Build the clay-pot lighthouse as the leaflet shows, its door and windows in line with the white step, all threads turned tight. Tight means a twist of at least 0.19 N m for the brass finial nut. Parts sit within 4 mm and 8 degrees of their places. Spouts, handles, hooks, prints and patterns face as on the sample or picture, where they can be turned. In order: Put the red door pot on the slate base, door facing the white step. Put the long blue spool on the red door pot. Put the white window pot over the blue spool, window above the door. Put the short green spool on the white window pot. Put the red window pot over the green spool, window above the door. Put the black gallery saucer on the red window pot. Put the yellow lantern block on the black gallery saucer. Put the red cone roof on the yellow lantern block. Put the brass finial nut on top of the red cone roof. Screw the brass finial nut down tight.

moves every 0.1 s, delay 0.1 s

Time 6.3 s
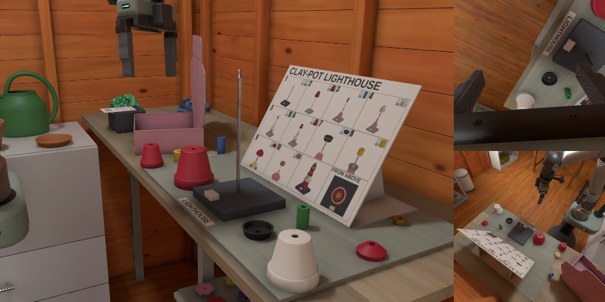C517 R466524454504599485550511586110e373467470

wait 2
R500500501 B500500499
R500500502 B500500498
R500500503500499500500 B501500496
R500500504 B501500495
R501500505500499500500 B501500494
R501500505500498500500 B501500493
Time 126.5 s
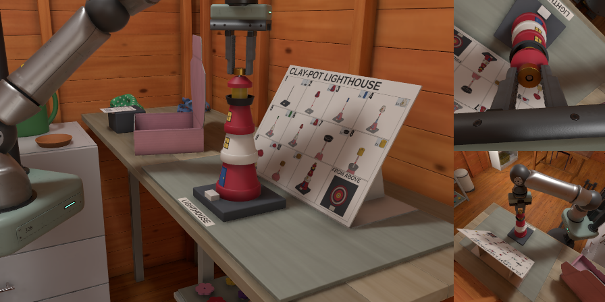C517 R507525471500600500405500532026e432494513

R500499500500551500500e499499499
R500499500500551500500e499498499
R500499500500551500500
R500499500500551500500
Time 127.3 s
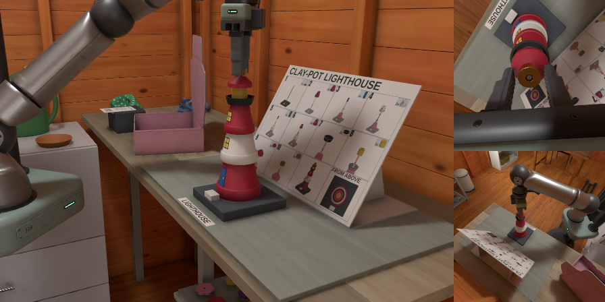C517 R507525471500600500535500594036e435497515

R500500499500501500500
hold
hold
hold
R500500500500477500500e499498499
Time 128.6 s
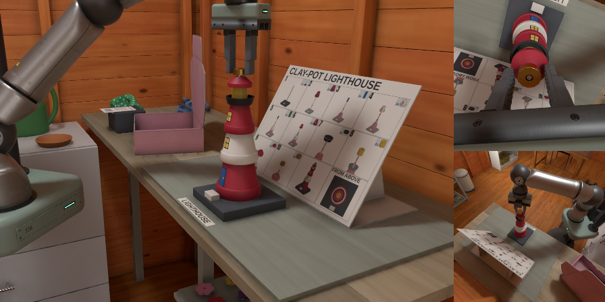C517 R507525470500600500416501554035e429490510

R500499500501446500500
R500500500501446500500e494492492
R500500500500446500500
R500500500500446500500
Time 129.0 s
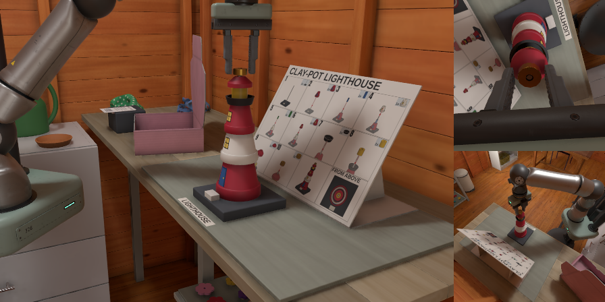C517 R507525470500600500404500473035e427486505

R499500500500446500500
R500500500500446500500e495495492
R500500500500446500500
R500500500500446500500
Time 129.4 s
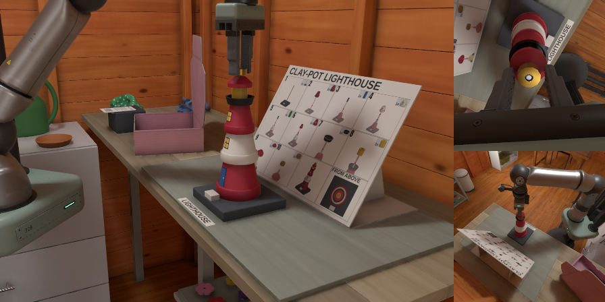C517 R507525471500600500456500410035e424483501

R500500500500446500500
R500500500500446500500e497497492
R500500500500446500500
R500499500500446500500
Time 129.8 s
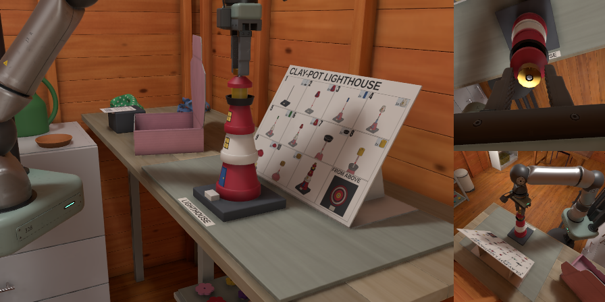C517 R507525470500600500537500407035e422481497

R500499500500446500500
R500500500500446500500
R500500500500446500500e498498495
R500500500500446500500
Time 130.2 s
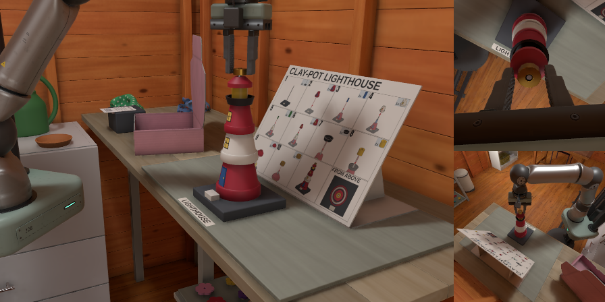C517 R507525470500600500594500465035e420479492

R501501501500446500500
R500500499500446500500
R500500500500450500500
R500500500500470500500
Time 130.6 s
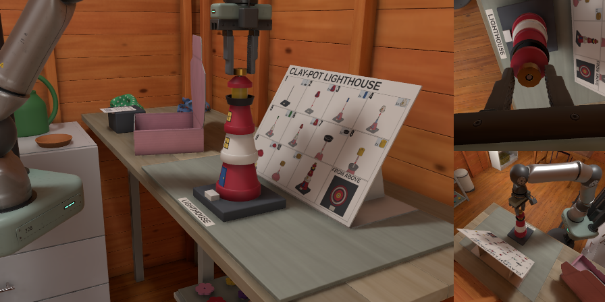C517 R507525470500600500589500546035e420478489

R500500500500490500500
hold
R500500500500500500464
hold
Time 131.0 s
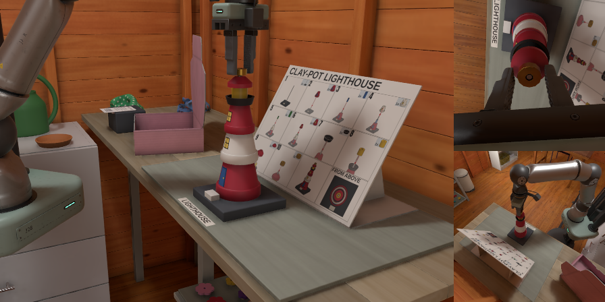C517 R507525470500600500573500569035e419478488

hold
hold
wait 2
R500500500500523500500
R500500500500546500500e502502509
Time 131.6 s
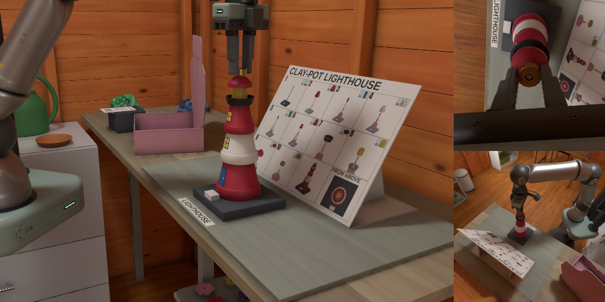C517 R507525470500600500576500565026e419478488

R500500500500552500500
R500500500500552500500
R500500500500553500500
R500500500500553500500e503503510
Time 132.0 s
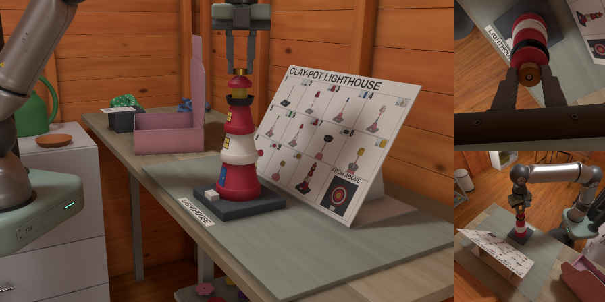C517 R507525470500600500600500490026e420479491

R500500500500553500500
R500500500500553500500
R500500500500553500500
R500500500500553500500e504504511
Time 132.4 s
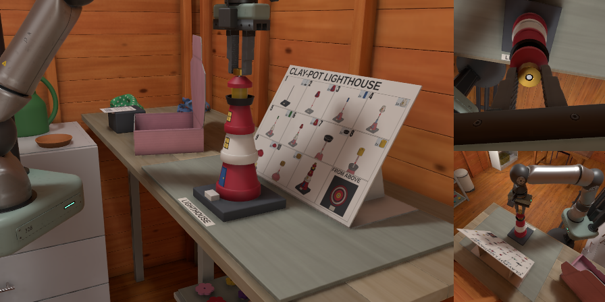C517 R507525470500600500561500420026e421480495

R501500500500552500500
R501499500499552500500
R501499500499553500500
R500499500500553500500
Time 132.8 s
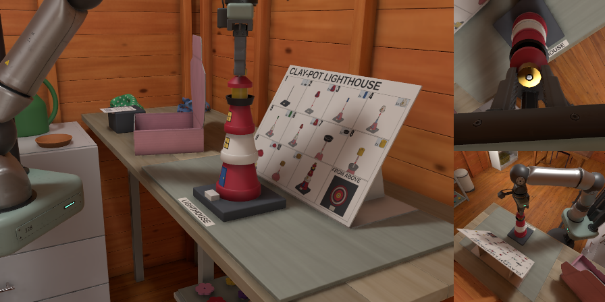C517 R507525471500600500484500401026e423482499

R500499499500553500500e505507511
R500499499499553500500
R500499499499552500500
R500499499500553500500
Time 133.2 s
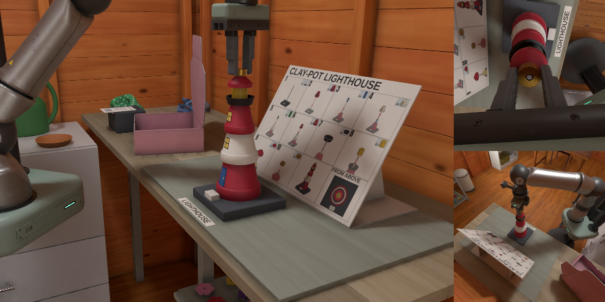C517 R507525471500600500417500445026e425484504

R500499499500553500500e507509511
R500499499499553500500
R500499499499553500500
R500499499500553500500
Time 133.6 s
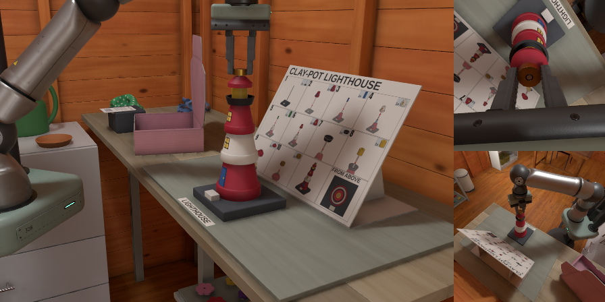C517 R507525471500600500403500523026e428488508

R500499499500553500500e508511509
R500499499499553500500
R500499499499552500500
R500499499500552500500
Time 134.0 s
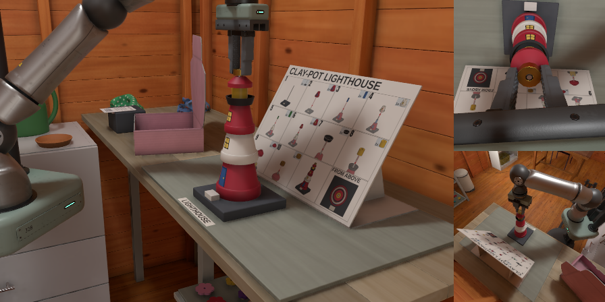C517 R507525471500600500442500581026e431492512

R499499500500553500500e508512507
R499499500500550500510
R499499500499530500509
R500499499499510500500
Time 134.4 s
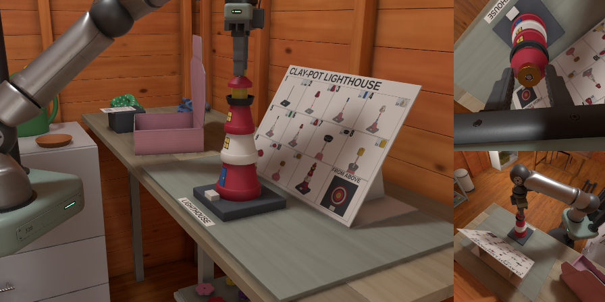C517 R507524470500600500522500597036e434497514

R501501500
hold
hold
hold
hold
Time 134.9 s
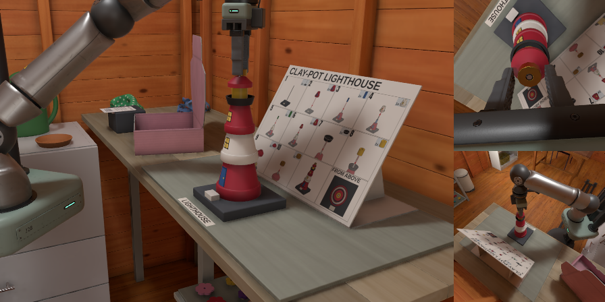C517 R507525470500600499526501597035e435497515

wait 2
R500500500500477500500
R500500500500453500500
R499499500500446500500e494490495
R500500500500446501500
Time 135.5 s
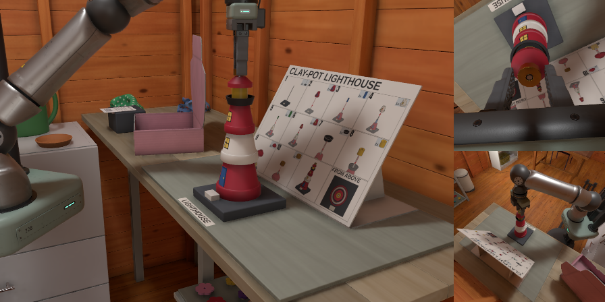C517 R507525470500600500480500598035e433495513

R500500500500446501500
R500499500501446500500
R500500500500446500500e493491492
R500500500500446500500
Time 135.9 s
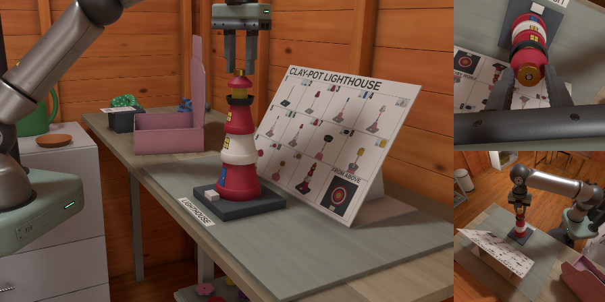C517 R507524470500600500414500551035e430490510

R500500500500446500500
R500499499500446500500e494492491
R500500500500446500500
R500500500500446500500
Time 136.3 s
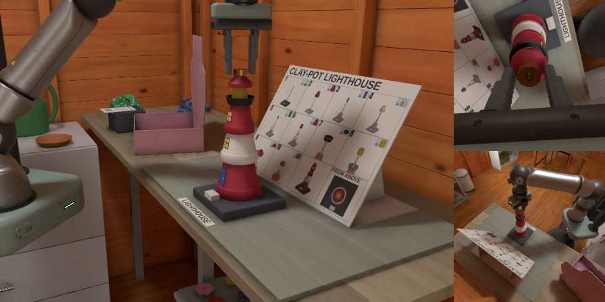C517 R507525470500600500405500470035e427486506

R499500500500446500500
R500500500500446500500e496495492
R500500500500446500500
R500500500500446501500
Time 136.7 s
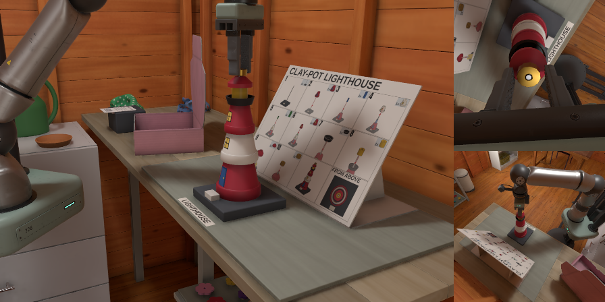C517 R507525470500600500459500409035e424483502

R500500500500446501500
R501500500500446500500
R500500500500446500500e496496493
R500500500500447500500
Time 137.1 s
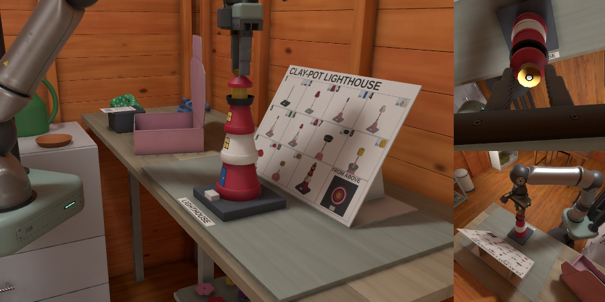C517 R507525470500600500540500408035e422481497

R500500500500447500500
R499500500500446500500
R500500500500446500500e498498494
R500499500500446500500
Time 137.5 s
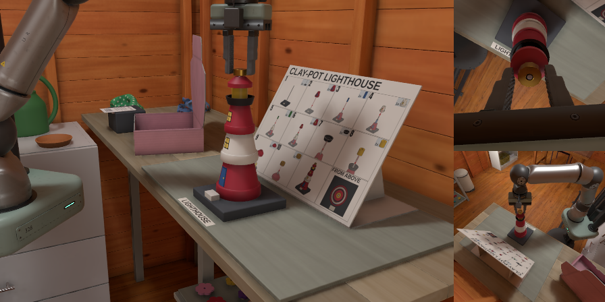C517 R507525470500600500591500458035e421479493

R500500500500446500500
R500500499500446500500
R500500500500446500500
R500500501500450500500e499499495
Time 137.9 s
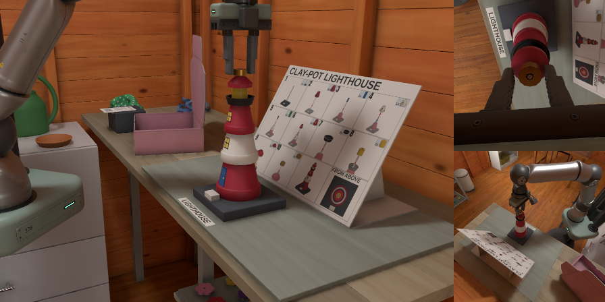C517 R507525470500600500587500549035e420478489

R500500500500469500500
hold
R500500500500499500500
R500500500500500500464
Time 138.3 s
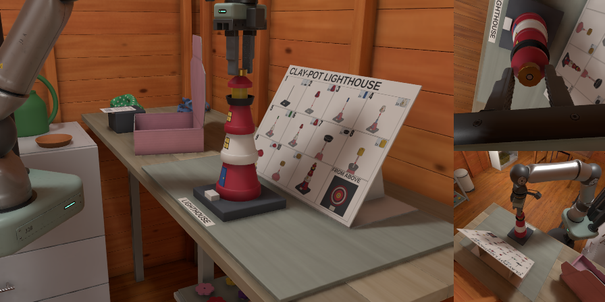C517 R507525470500600500563500578035e419478488

R500500500
hold
hold
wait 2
R500500500500523500500
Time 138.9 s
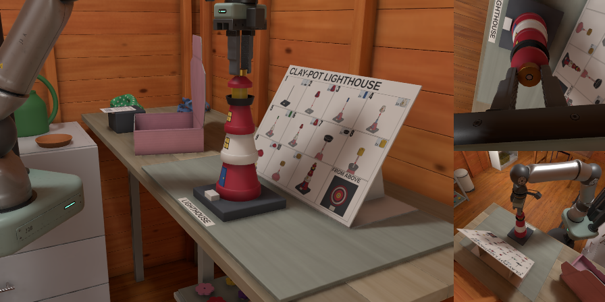C517 R507525470500600500563500578026e419478488

R500500500500547500500
R500500500500554500500
R500500500500554500500e503502510
R500500500500553500500
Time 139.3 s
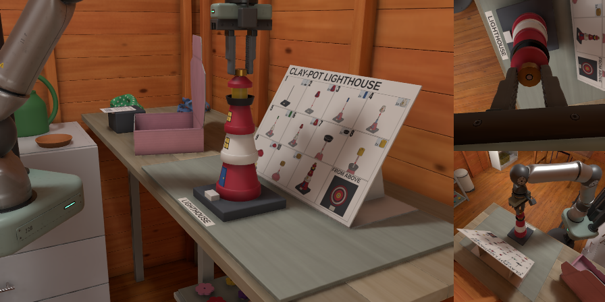C517 R507525470500600500598500522026e420478489

R500500500500554500500
R500500500500554500500
R500500500500554500500e503503510
R500500500500554500500
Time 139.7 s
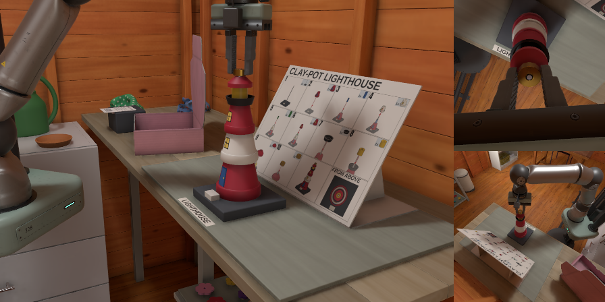C517 R507525470500600500587500452026e421479493

R500499500500554500500
R500499500500554500500
R500499500500554500500e504506511
R500499500500554500500
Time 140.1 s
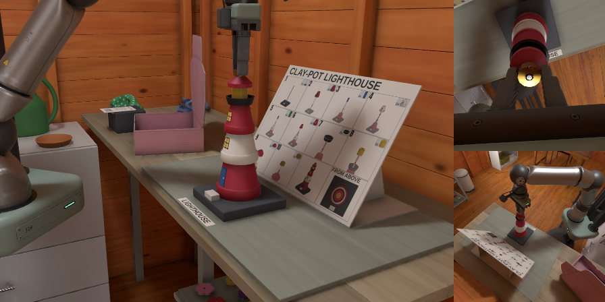C517 R507525470500600500512500401026e422481497

R500499500499554500500
R500499500499554500500
R500499500500554500500e506507511
R500499500500554500500
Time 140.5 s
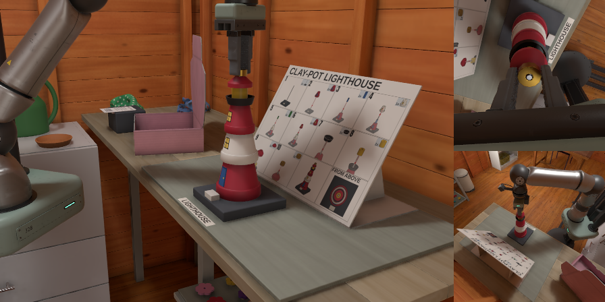C517 R507525471500600500435500424026e424483502

R500499500499554500500
R500499500499554500500
R500499500500554500500e508509511
R500499500500554500500
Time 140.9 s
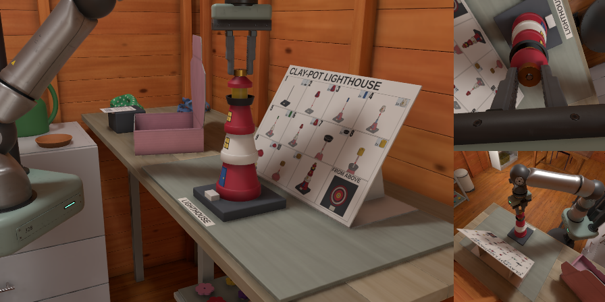C517 R507525471500600500400500498026e427486506

R500499500500554500500
R500499500500554500500
R500499500500554500500e509512508
R500499500500554500500
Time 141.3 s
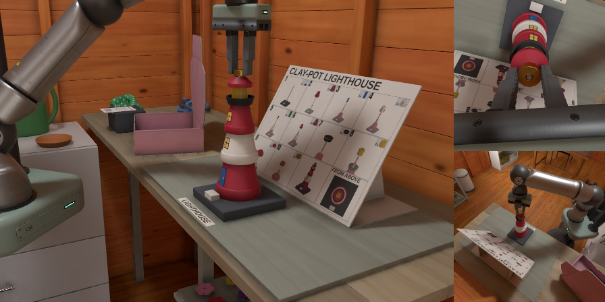C517 R507525471500600500424500565026e430490510

R500499500500554500500
R500499500500554500500
R500499500500550500510e509511506
R500499500500531500509
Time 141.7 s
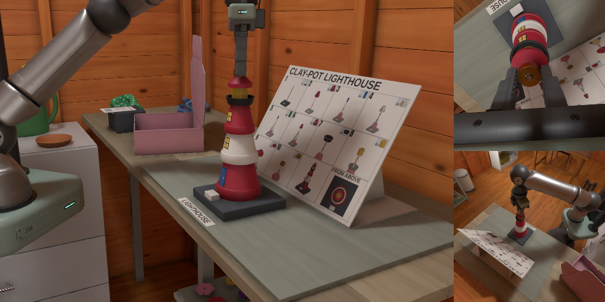C517 R507525471500600500508500600026e433495514

hold
R499500499500501501500
hold
R500500500500500500500
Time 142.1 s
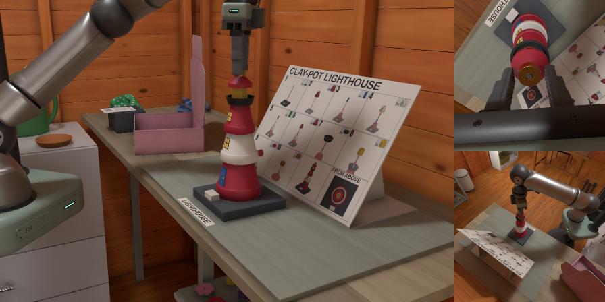C517 R507524470500600500525500597035e435497515

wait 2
R500500500500477500500
R500500500500453500500
R500500500500446500500e493490494
R500500500500446500500
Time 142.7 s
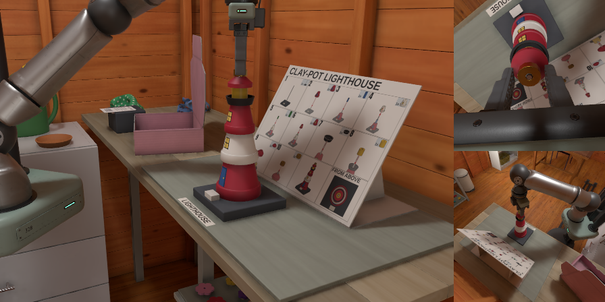C517 R507525471500600500501500600035e433495513

R500500500500446500500
R500499499500446500500e493491493
R500500500500446500500
R500501500500446500500
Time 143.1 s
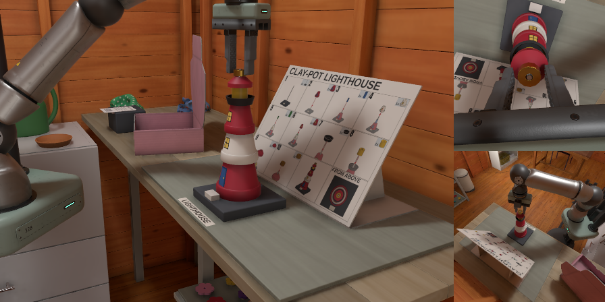C517 R507524470500600500419500559035e430490510

R499500500500446500500
R500500500500446500500e495493491
R500499500500446500500
R501499500500447500500
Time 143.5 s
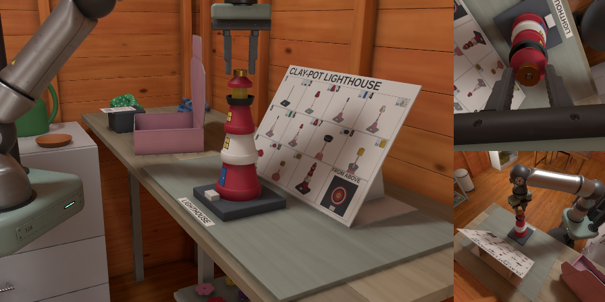C517 R507525471500600500402500480035e426486506

R500500500500446500500
R500500500500446500500e496494492
R500500500500446500500
R500500500500446500500
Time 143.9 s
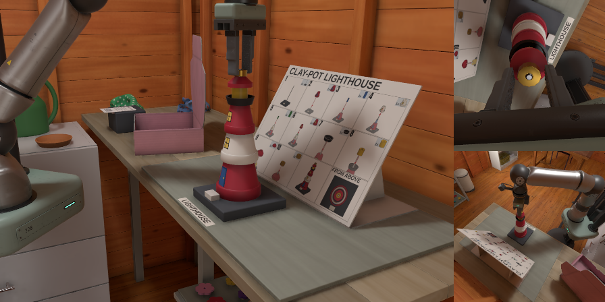C517 R507525470500600500441500420035e424483502

R499500499500446500500
R500500500500446500500e497497492
R501500501500446500500
R500500500500446500500
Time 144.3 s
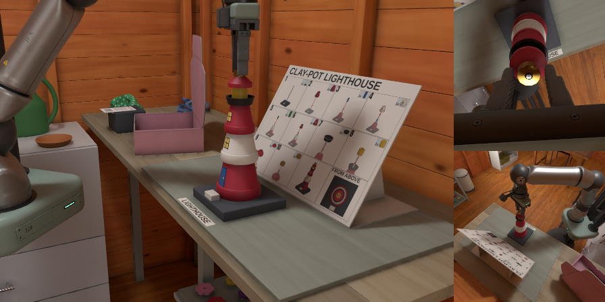C517 R507525470500600500520500402035e422481497

R499499499500446500500
R500500500500446500500
R501500500500446500500e498498494
R500500500500446500500
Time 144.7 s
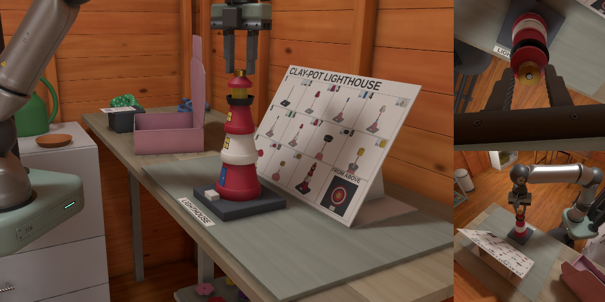C517 R507525471500600500591500459035e421479492

R500500501500446500500
R500500499500446500500
R500500500500446500500
R500500500500450500500e498499496
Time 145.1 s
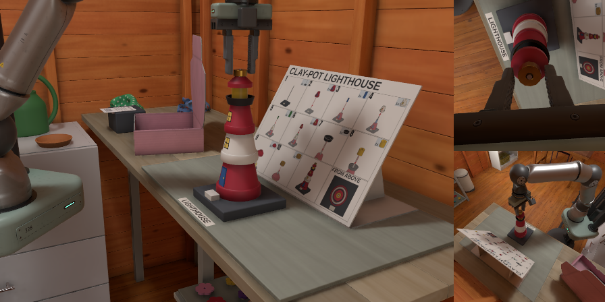C517 R507525470500600500592500540035e420478489

R500500500500469500500
hold
hold
R500500500500500500464
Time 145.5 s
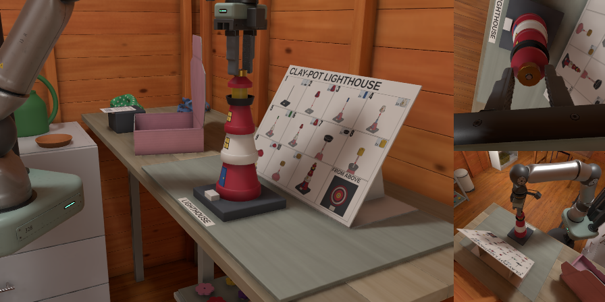C517 R507525471500600500562501578035e420478488

hold
hold
hold
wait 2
R500500500500524500500
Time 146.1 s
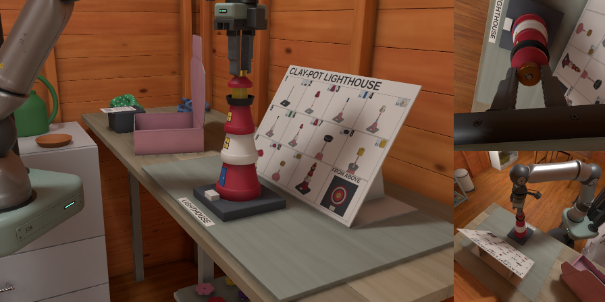C517 R507525470500600500562500578026e420478488

R500500500500547499500
R500500500500553499500
R500500500500554500500
R500500500500554500500e502503510
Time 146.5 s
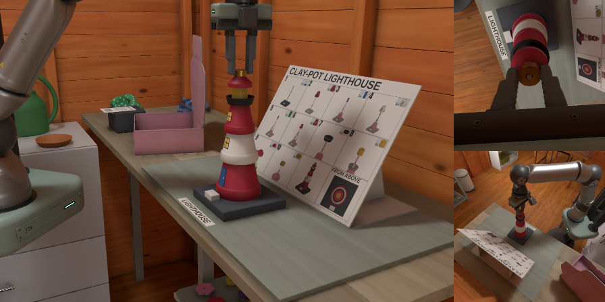C517 R507525470500600500597500523026e420478490

R500500500500554500500
R500500500500554500500
R500500500500554500500
R500500500500554500500e503503511
